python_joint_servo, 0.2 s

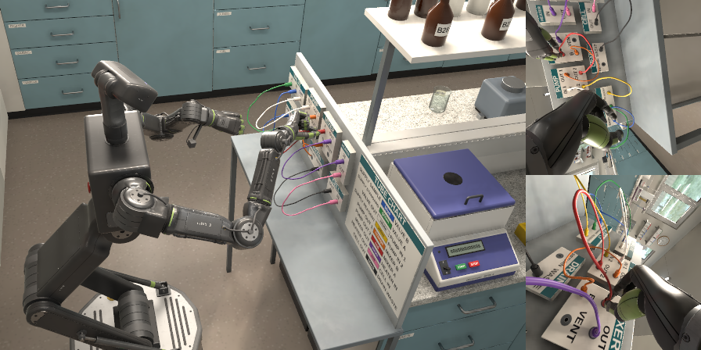R joints 69 13 -50 89 36 -49 -56, 652 44 275, 97 2 -25, -3 100 0, 0, tips 16 36 124, 17 53 125, 6 44 67, -10 42 60, -22 41 54. L joints 32 38 -24 143 11 -104 -19, 442 265 150, 48 64 -60, -80 60 0, 11, tips 15 -28 125, 15 -65 125, 7 -44 74, -10 -40 66, -22 -39 60. Torso joints 369. Base. Camera 2 -1329 1373, 25 71 -66, 96 -27 7
right.servo_j([1.207, 0.235, -0.870, 1.559, 0.633, -0.849, -0.985])
right.gripper.move(0.000)
right.move_thumb(0.016, 0.036, 0.124)
right.move_index(0.017, 0.053, 0.125)
right.move_middle(0.006, 0.044, 0.067)
right.move_ring(-0.010, 0.042, 0.060)
right.move_little(-0.022, 0.041, 0.054)
left.servo_j([0.554, 0.665, -0.425, 2.493, 0.187, -1.817, -0.324])
left.gripper.move(0.011)
left.move_thumb(0.015, -0.028, 0.125)
left.move_index(0.015, -0.065, 0.125)
left.move_middle(0.007, -0.044, 0.074)
left.move_ring(-0.010, -0.040, 0.066)
left.move_little(-0.022, -0.039, 0.060)
torso.move(0.369)
base.move(0.000, 0.000, 0.000)

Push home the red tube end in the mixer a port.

right.servo_j([1.209, 0.233, -0.870, 1.550, 0.624, -0.852, -0.983])
right.move_thumb(0.015, 0.033, 0.124)
right.move_index(0.016, 0.060, 0.125)
right.move_middle(0.006, 0.044, 0.072)
right.move_ring(-0.010, 0.040, 0.063)
right.move_little(-0.022, 0.041, 0.057)
left.servo_j([0.554, 0.665, -0.425, 2.491, 0.187, -1.815, -0.324])
left.move_middle(0.006, -0.043, 0.074)
left.move_ring(-0.010, -0.041, 0.065)
left.move_little(-0.021, -0.039, 0.060)
